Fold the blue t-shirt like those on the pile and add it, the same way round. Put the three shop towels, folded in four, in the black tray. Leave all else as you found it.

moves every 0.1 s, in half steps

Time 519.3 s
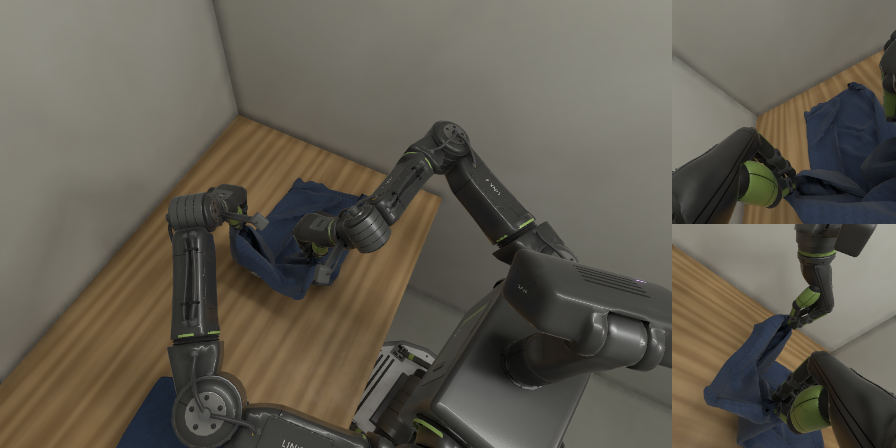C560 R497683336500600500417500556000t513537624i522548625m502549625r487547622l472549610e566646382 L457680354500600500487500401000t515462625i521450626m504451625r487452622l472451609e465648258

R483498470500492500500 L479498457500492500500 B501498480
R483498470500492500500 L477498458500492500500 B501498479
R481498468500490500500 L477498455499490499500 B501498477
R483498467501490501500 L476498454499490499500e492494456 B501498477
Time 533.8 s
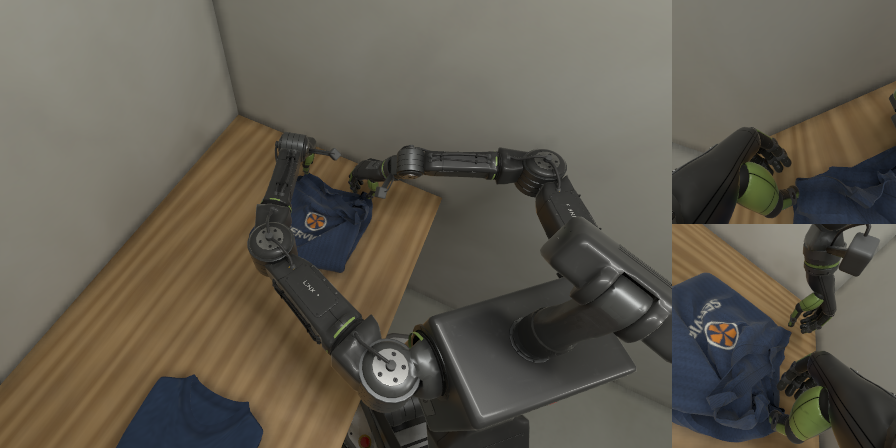C560 R531723406500600500417500556027t515526624i521568625m504568625r488568622l472570609e627664382 L491723430500600500486500401026t515473625i521433626m504433625r487432622l472430609e479668330

R501480499 L503480497
R501490499
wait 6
L501496499
Rt500496500i500504500m500504500r500504500l500504500
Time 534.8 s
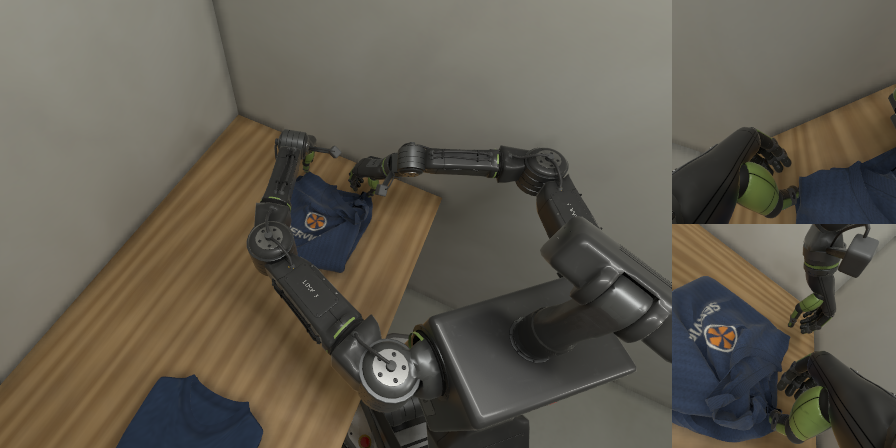C560 R531721406500600500417500556027t515526624i521568625m504568625r488568622l472570609e627662382 L491721429500600500486499401026t515473625i521433626m504433625r487432622l472430609e479667330

R502496493500504500500 L500494500500498500500
R500494486500510500500 L496492501500496500500
R498492477501516501500 L491490505501494501500
R495494472501522501500 L490488507501492501500
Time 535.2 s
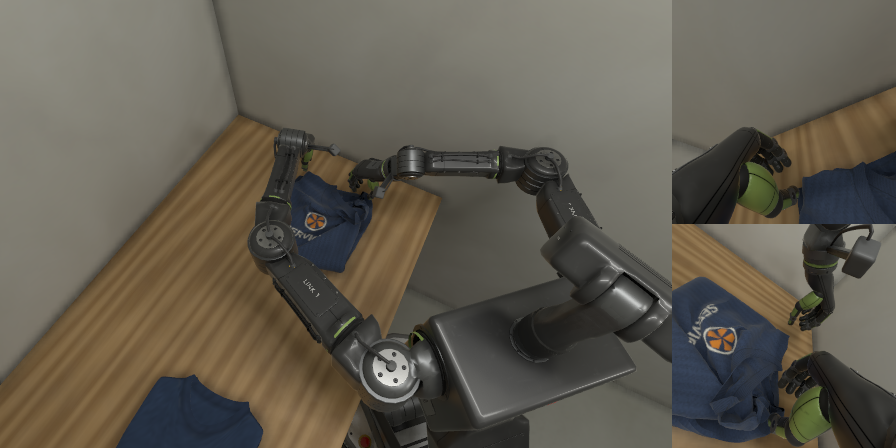C560 R531720403500600500421500562034t515522624i521572625m504572625r488572622l472574609e627662382 L490720430500600500488500401026t515473625i521433626m504433625r487432622l472430609e479667331

R494494470500524500500 L490488507501490499500
R494494470500524500500 L489490505501492499500
R494496470500524500500 L489492505500492500500
R493498469501522499500 L490494507501492501500
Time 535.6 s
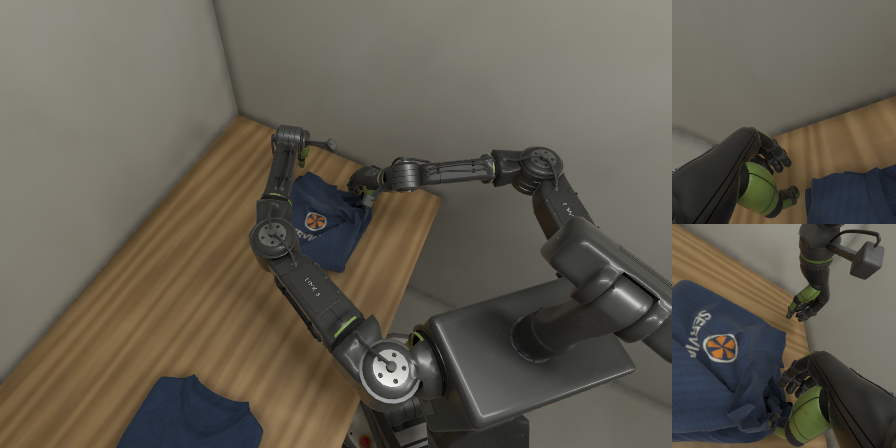C560 R529720398499600500432500573034t515522624i521572625m504572625r488572622l472574609e623661382 L487719432500600500494500400026t515473625i521433626m504433625r487432622l472430609e480666332

R494502470501522499500 L491496505501492501500
R493506469500524500500 L491496505500492500500
R495520469500524500500 L494496505500492500500
R494530470500522500500e471514492 L494496505500492500500
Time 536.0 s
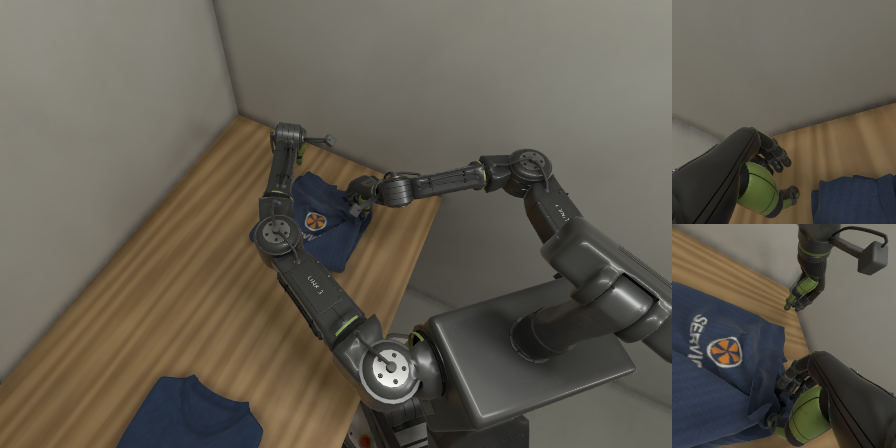C560 R527722391500600500448500585034t515522624i521572625m504572625r488572622l472574609e617663380 L485718434500600500501500400026t515473625i521433626m504433625r487432622l472430609e482666334

R495530477500516500500 L494498503
R496522484500512500500 L499498501501496501500
R500510492
L503496497500500500500
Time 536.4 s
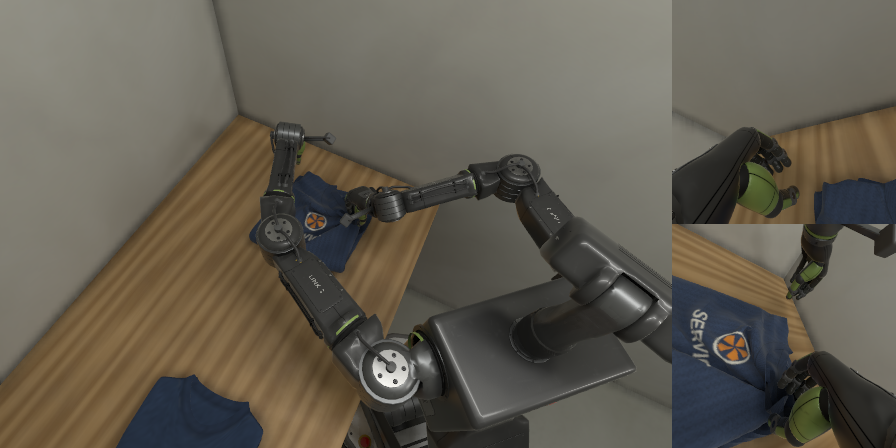C560 R526727387500600500456500590034t515522624i521572625m504572625r488572622l472574609e612665379 L484719435500600501504501400026t515473625i521433626m504433625r487432622l472430609e483666334

hold
hold
hold
R501500499
R501508499
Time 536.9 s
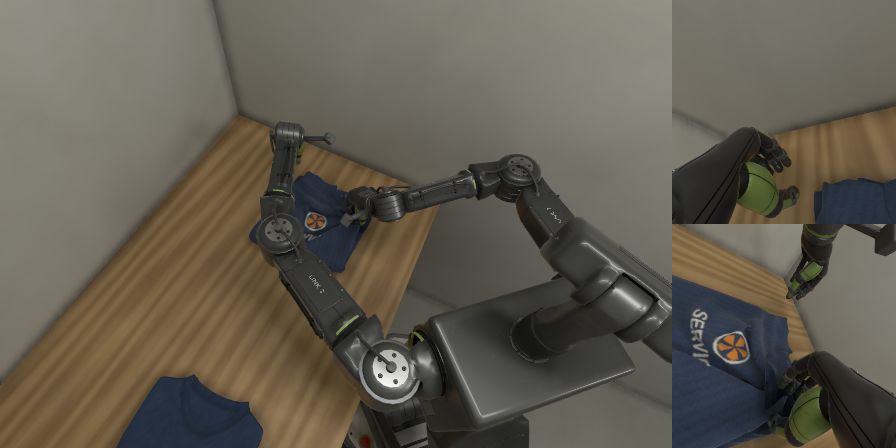C560 R526727387500600500456500590034t515522624i521572625m504572625r488572622l472574609e613665379 L484719435500600500504500400026t515473625i521433626m504433625r487432622l472430609e483666334

R500516497
R499520499
R499518499
R499518499
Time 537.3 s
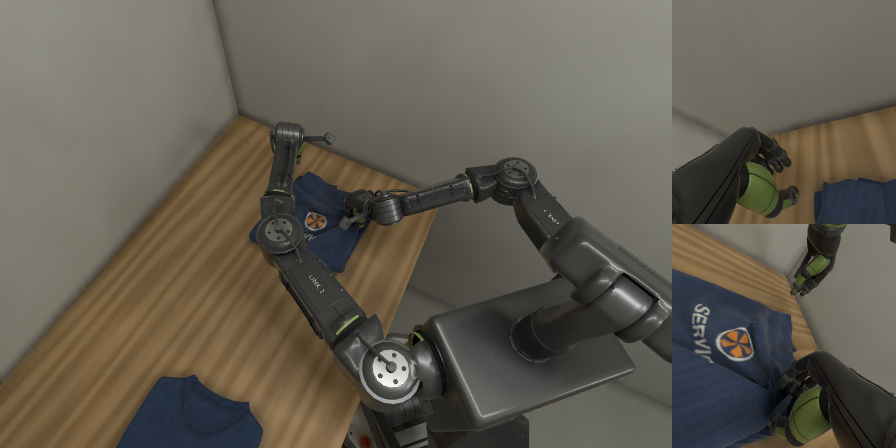C560 R525732387500600500456500590034t515522624i521572625m504572625r488572622l472574609e612668378 L484719435500600500504500400026t515473625i521433626m504433625r487432622l472430609e483666334

R499518499
hold
R501502499
hold
hold
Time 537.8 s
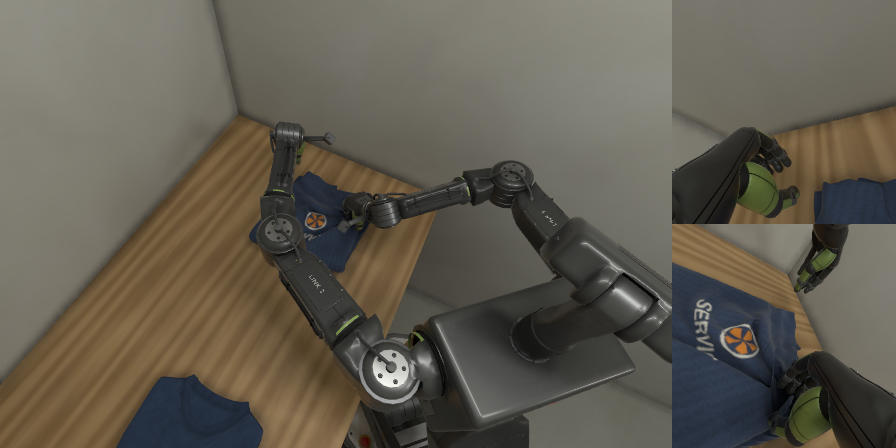C560 R525734387500600500456500590034t515522624i521572625m504572625r488572622l472574609e611670378 L484719435500600500504500400026t515473625i521433626m504433625r487432622l472430609e483666334

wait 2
Rt500505500i500496500m500495500r500494500l500495500
hold
Rt500505500i500496500m500495500r500494500l500495500
Rt500504500i500496500m500495500r500494500l500495500
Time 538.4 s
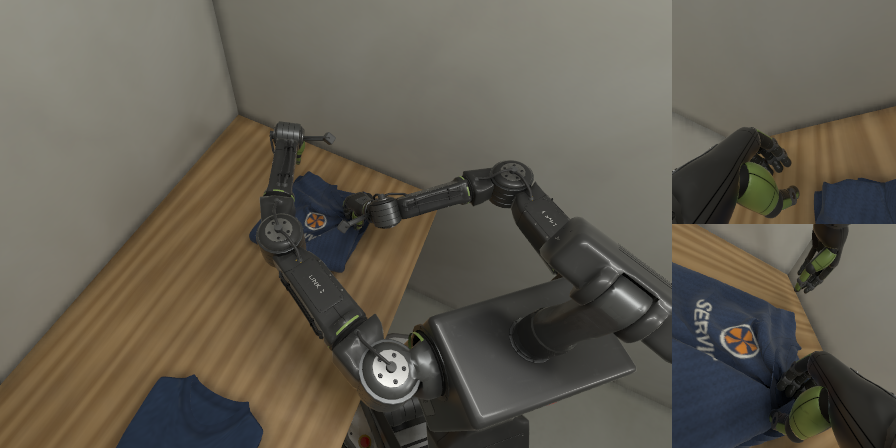C560 R525734387500600500456500590024t515527624i521567625m504566625r488565622l472568609e611670378 L484719435500600500504500400026t515473625i521433626m504433625r487432622l472430609e483666334

Rt500504500i500496500m500495500r500494500l500495500
Rt500504500i500495500m500495500r500494500l500494500
Rt500504500i500495500m500495500r500494500l500494500
Rt500504500i500495500m500495500r500494500l500494500
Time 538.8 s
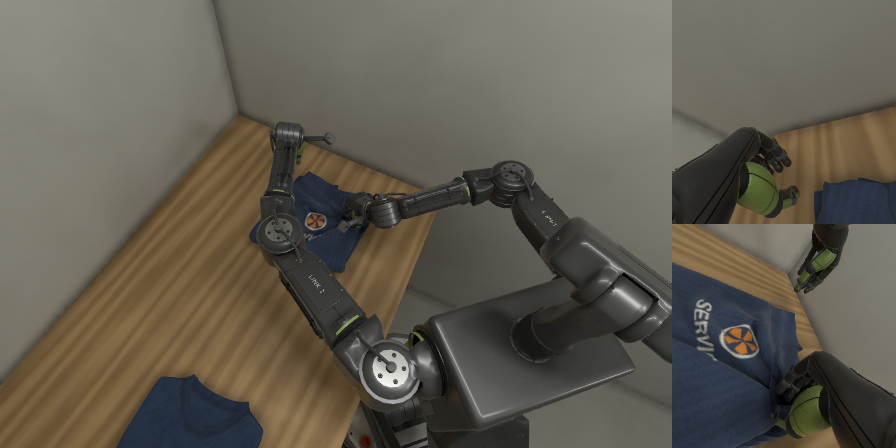C560 R525734387500600500456500590013t515532624i521561625m504560625r488557622l472560609e611670378 L484719435500600500504500400026t515473625i521433626m504433625r487432622l472430609e483666334

Rt500504500i500495500m500495500r500494499l501494500
Rt500504500i500495500m500495500r500494499l501494500
Rt500505500i500495500m500495500r500495500l500494500
Rt500505500i500495500m500495500r500495500l500494500
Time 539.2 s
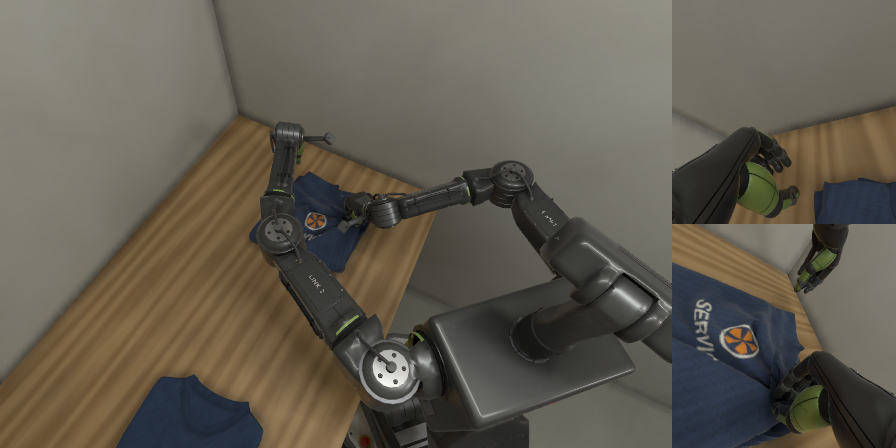C560 R525734387500600500456500590002t515537625i521555626m504554626r488550622l472553610e611670378 L484719435500600500504500400026t515473625i521433626m504433625r487432622l472430609e483666334

Rt500505500i500494500m500494500r500496500l500495500
Rt500505500i500494500m500494500
Rt500506500i500494498m500495499
Rt500507500
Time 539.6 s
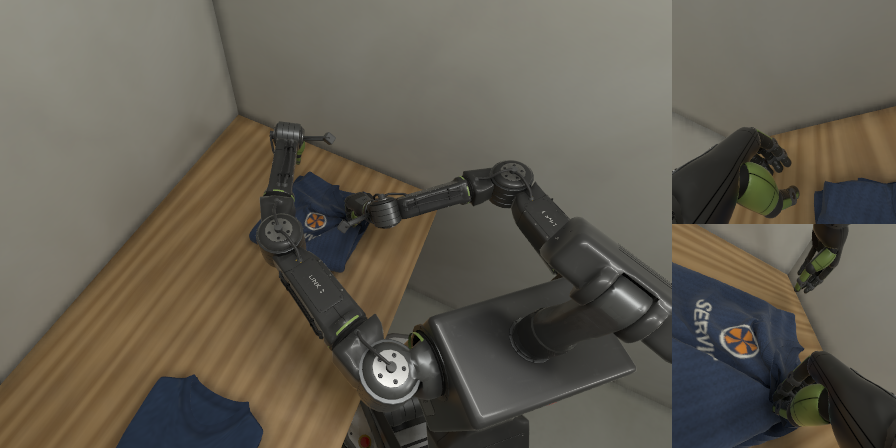C560 R525734387500600500456500590000t515540626i521549625m503550627r488547622l472549610e611670378 L484719435500600500504500400026t515473625i521433626m504433625r487432622l472430609e483666334

Rt500509499
Rt501518493i499493498m501493497
Rt503533485i498484493m501490494
Rt505539479i497479490m502487493
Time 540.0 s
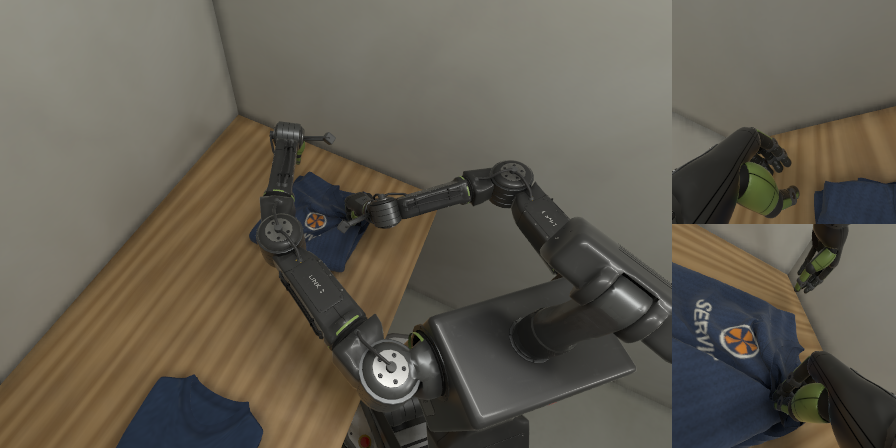C560 R525734387500600500456500590000t514545625i521551626m502548626r488547622l472549610e611670378 L484719435500600500504500400026t515473625i521433626m504433625r487432622l472430609e483666334

Rt505537481
hold
hold
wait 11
R503492500
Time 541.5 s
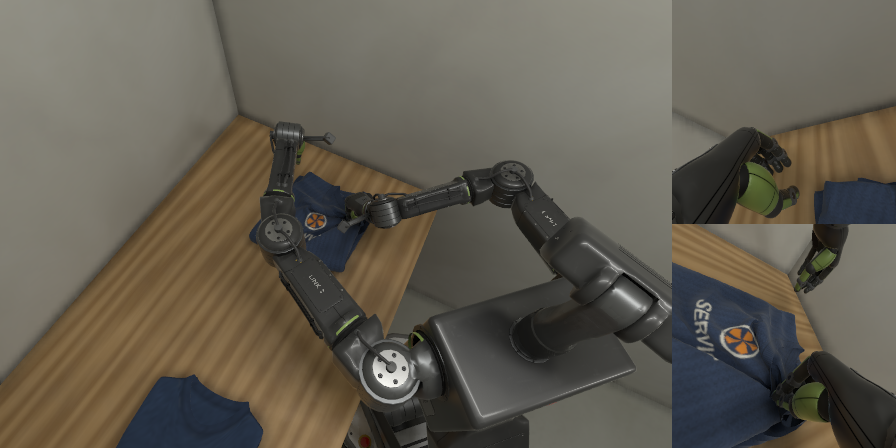C560 R525734387500600500456500590000t513548624i522550626m502547625r488547621l472549610e611670378 L484719435500600500504500400026t515473625i521433626m504433625r487432622l472430609e483666334

R504484502
R504478504
R505474506500498500500
R508472509e510480505
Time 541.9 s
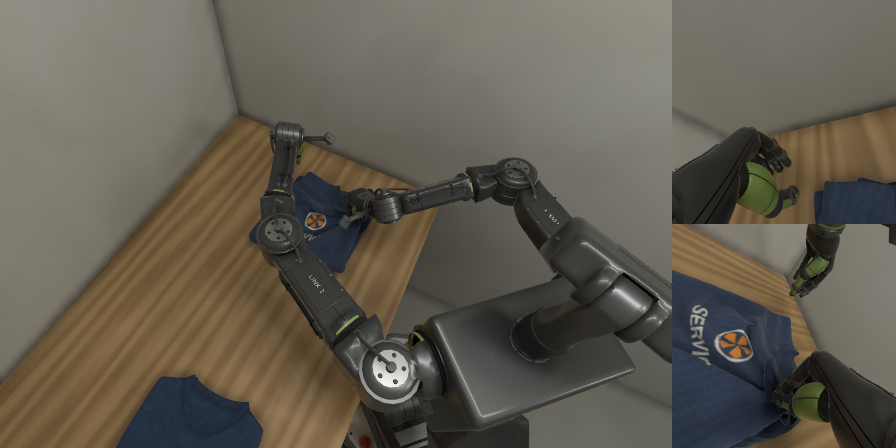C560 R525730388500600500455500589000t513548624i522550626m502547625r488547621l472549610e612668379 L484719435500600500504500400026t515473625i521433626m504433625r487432622l472430609e483666334

R508472512500498500500e510478505
R508474512500498500500
R508476512
R511478515500498500500
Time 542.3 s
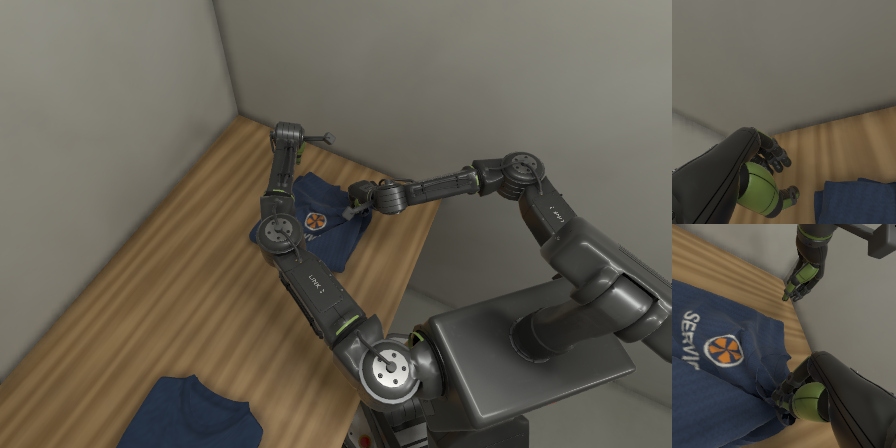C560 R527725391500600500454500589000t513548624i522550626m502547625r488547621l472549610e614664380 L484719435500600500504500400026t515473625i521433626m504433625r487432622l472430609e483666334

R511480515500496500500
R509482516500494500500
R511484520500492500500
R512486522500492500500
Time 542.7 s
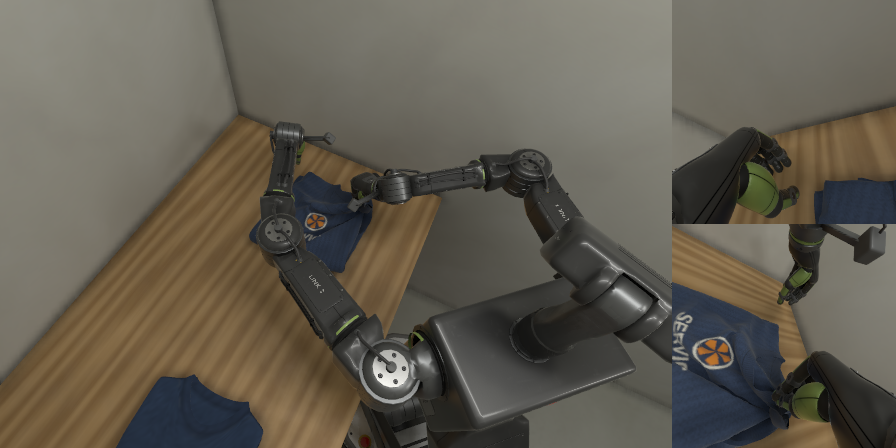C560 R528722395500600500450500586000t513548624i522550626m502547625r488547621l472549610e617662380 L484719435500600500504500400026t515473625i521433626m504433625r487432622l472430609e483666334

R513488523500492500500
R513490523500492500500
R513490520500494500500
R509492516501496501500
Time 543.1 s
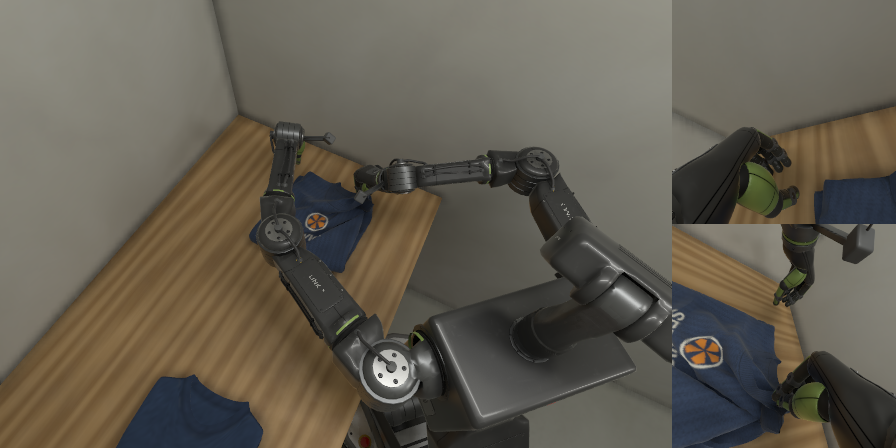C560 R531720400500600500445500584000t513549624i522550626m502547625r488547621l472549610e621661381 L484719435500600500504500400026t515473625i521433626m504433625r487432622l472430609e483666334

R508494512501496501500
R505498506
hold
hold
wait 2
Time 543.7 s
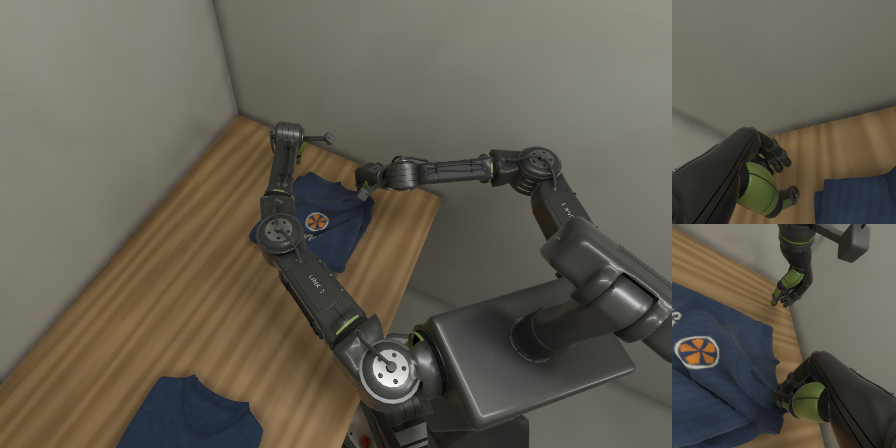C560 R531720402500600500444500583000t513549624i522550626m502547625r488547621l472549610e622661381 L484719435500600500504500400026t515473625i521433626m504433625r487432622l472430609e483666334

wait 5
R504498504
R507498510500498500500
R511498515
R512498519500496500500
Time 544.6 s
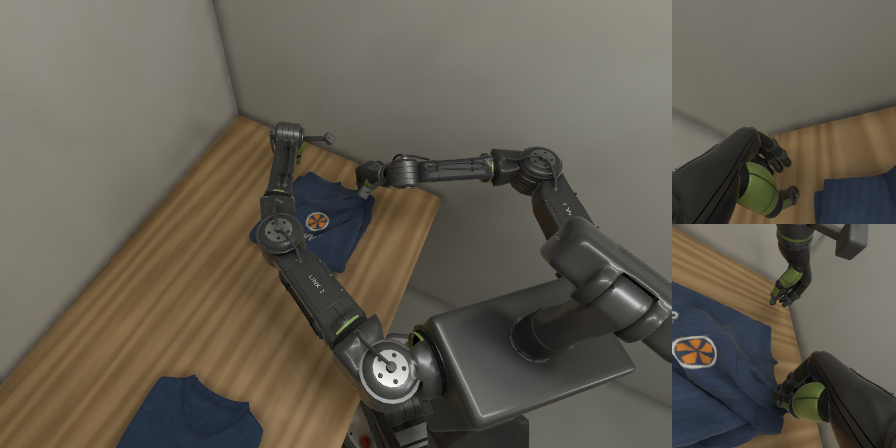C560 R532720403500600500443500583000t513549624i522550626m502547625r488547621l472549610e623661382 L484719435500600500504500400026t515473625i521433626m504433625r487432622l472430609e483666334

R515500522
R513504523500496500500e507498502
R513504523500496500500 Le505498506
R513504523500496500500
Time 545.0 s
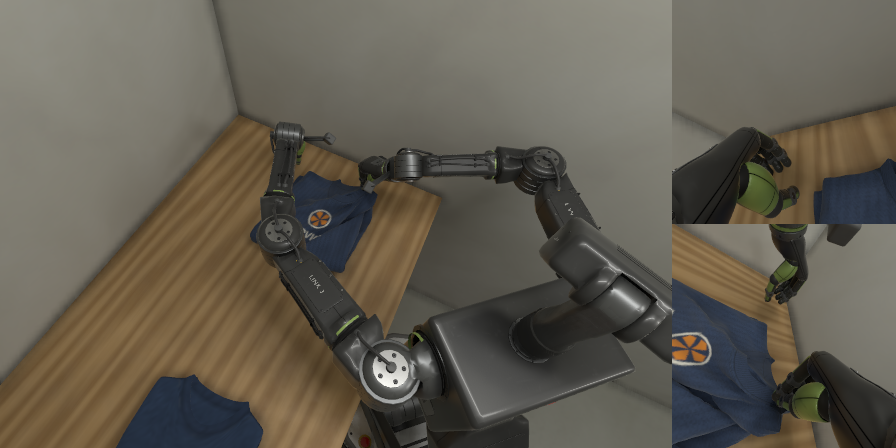C560 R534721409500600500441500581000t513549624i522550626m502547625r488547621l472549610e626661382 L484719435500600500504500400026t515473625i521433626m504433625r487432622l472430609e483666334

R513504523499496501500
R513510520500496500500
R511506520503496500500
R511508517504494496500
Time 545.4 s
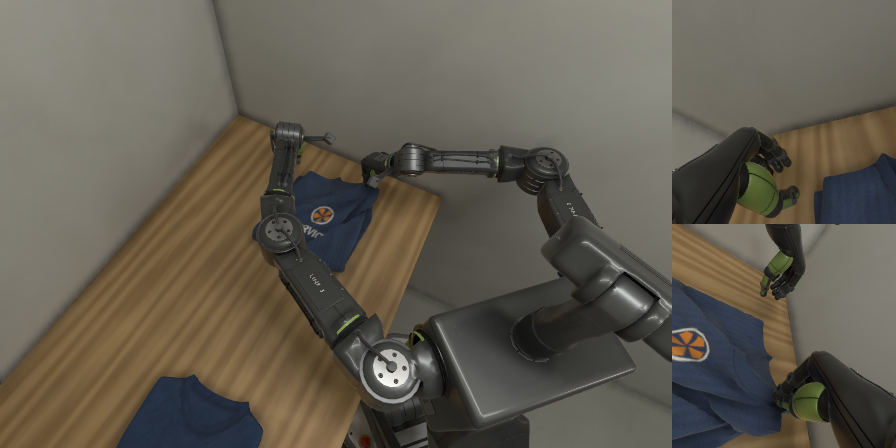C560 R537723414500600500439500579000t513549624i522550626m502547625r488547621l472549610e627662382 L484719435500600500504500400026t515473625i521433626m504433625r487432622l472430609e483665334

R511510517506494495500
R508512517506496495500
R509516516506496492500
R508518514506496492500
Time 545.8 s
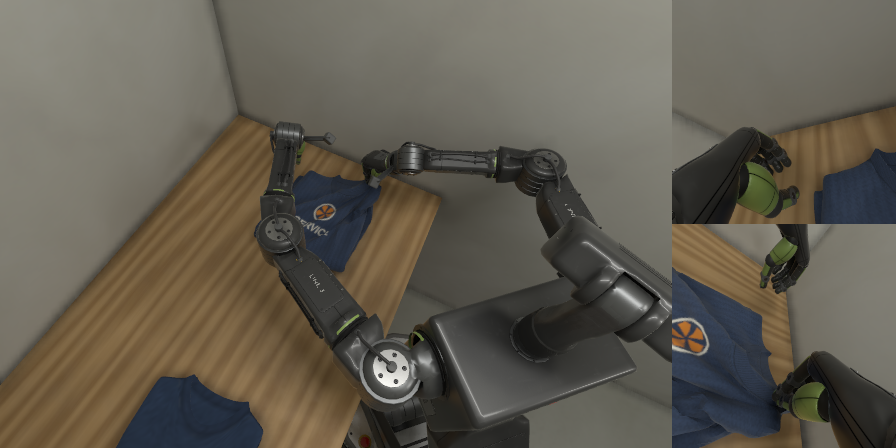C560 R538726418505600504436500577000t513549624i522550626m502547625r488547621l472549610e627663382 L484719435500600500504500400026t515473625i521433626m504433625r487432622l472430609e483665334

R508518514507496493500
R507516513506496495500
R505514509504496496500
R504510504503498497500
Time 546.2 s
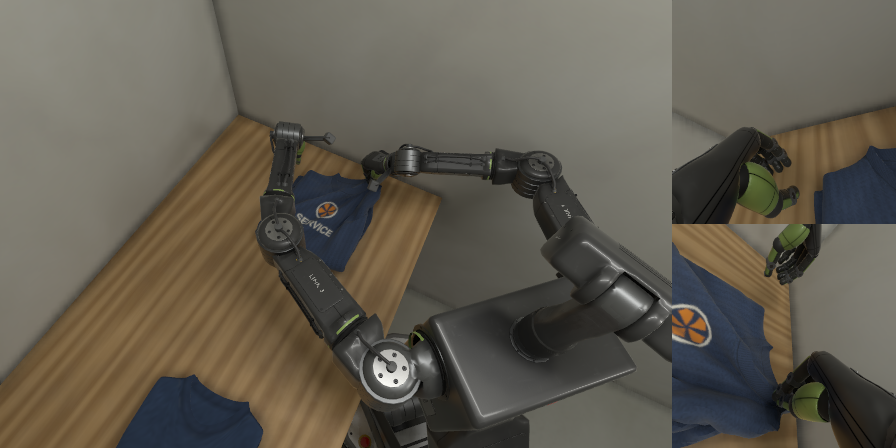C560 R539730421510599508433500575000t514549624i522550626m502547625r488547621l472549610e625665382 L484719435500600500504500400026t515473625i521433626m504433625r487432622l472430609e483665334

R504504502
hold
hold
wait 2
L506502497t500503500i500497500m500497500r500497500l500497500
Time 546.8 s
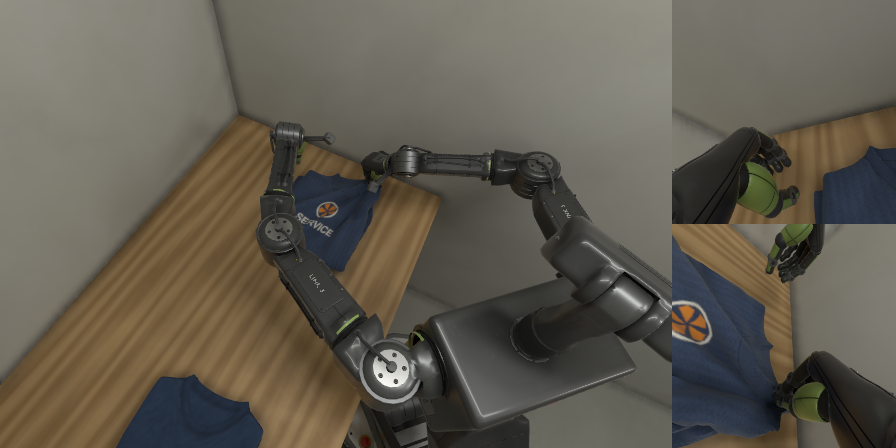C560 R540731422510599509433500574000t514549624i522550626m502547625r488547621l472549610e625665382 L484719435500600500504500400026t515473625i521433626m504433625r487432622l472430609e483665334

L511506498
L520512495t500503500
L526516495
L526520495
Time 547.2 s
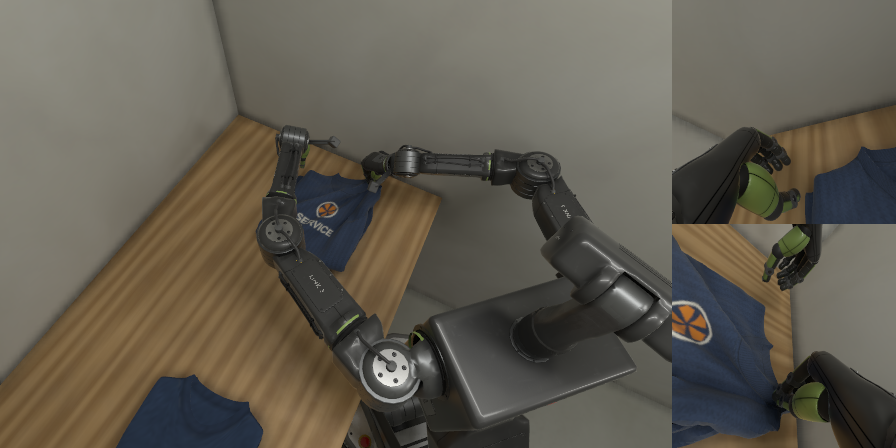C560 R540731422510599509433500574000t514549624i522550626m502547625r488547621l472549610e625665382 L487722434500600500504500400032t515477625i521430626m504430625r487429622l472428609e483667334

L527520497
L526520495
L526518495
L520514495499500501500
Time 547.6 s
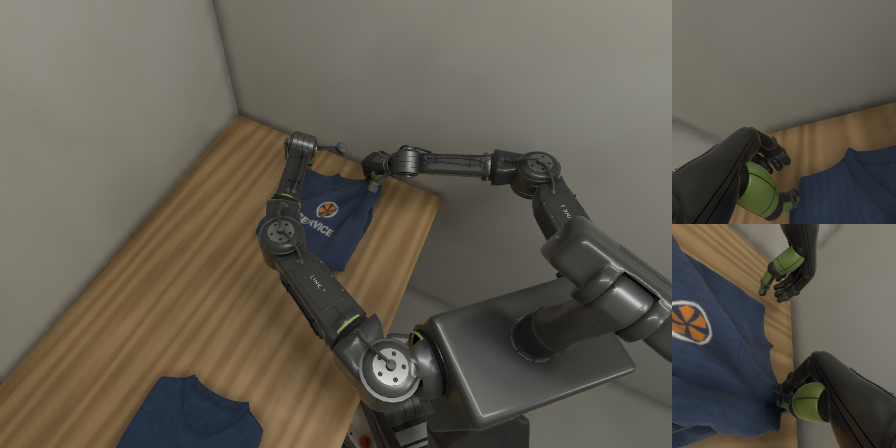C560 R540731422510599509433500575000t514549624i522550626m502547625r488547621l472549610e625665382 L492727434500600500504500400032t515477625i521430626m504430625r487429622l472427609e483669334

L516510496
hold
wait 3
L503496497
L503498497
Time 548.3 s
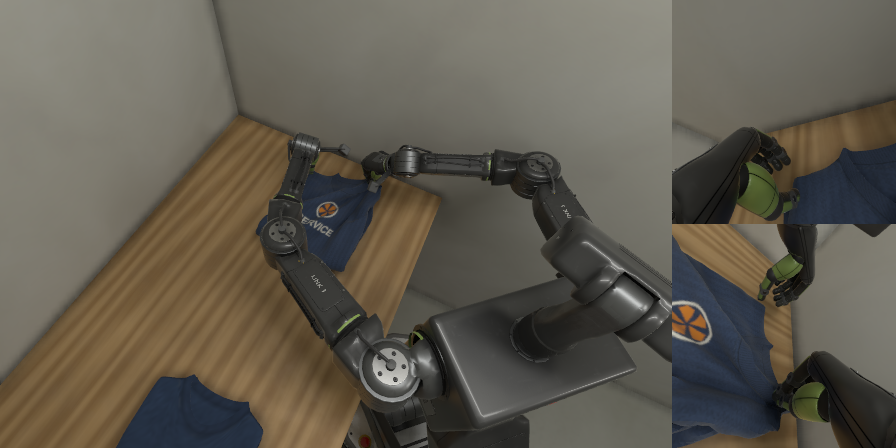C560 R540731422510599509433500574000t514549624i522550626m502547625r488547621l472549610e625665382 L494728434500600500504500400032t515477625i521430626m504430625r487429622l472427609e484669334

L503502497
L504508496
L507514493
L509520489
